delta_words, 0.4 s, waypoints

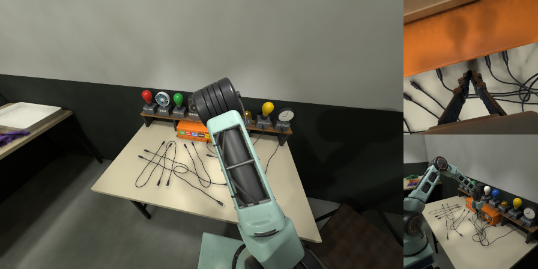R 116 648 588, 4 99 16, 98 -1 -20, 10. Base. Camera 1512, 0 69 73, 100 0 0

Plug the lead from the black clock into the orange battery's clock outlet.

R right 2 down 2 away 5 tipaway 0 close 10 B500500500
